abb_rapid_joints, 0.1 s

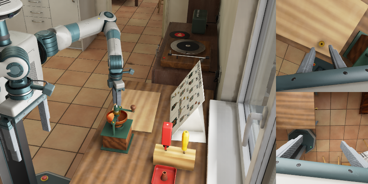R joints -16 129 34 116 -51 85 -139, 448 -357 461, 0 0 -100, 0 -100 0, 128. L joints 91 78 -114 137 -107 75 107, 373 383 98, 0 0 -100, 70 -71 0, 46. Torso joints 711. Base. Camera 987 -892 1080, -30 79 -54, 93 36 1
T_ROB_R: MoveAbsJ [-16.4,128.9,34.5,115.8,-51.1,84.7,-138.6], vmax, fine, tool0;
T_ROB_R: g_MoveTo 128.0;
T_ROB_L: MoveAbsJ [91.2,77.5,-113.7,137.2,-106.8,74.8,106.6], vmax, fine, tool0;
T_ROB_L: g_MoveTo 45.7;
Set_torso [711.0];
Set_base [0.0,0.0,0.0];

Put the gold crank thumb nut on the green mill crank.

T_ROB_R: MoveAbsJ [-16.3,128.8,34.5,115.9,-51.1,84.8,-138.5], vmax, fine, tool0;
T_ROB_L: MoveAbsJ [87.8,77.1,-114.9,135.9,-110.7,71.7,109.6], vmax, fine, tool0;
Set_base [0.0,0.1,0.0];
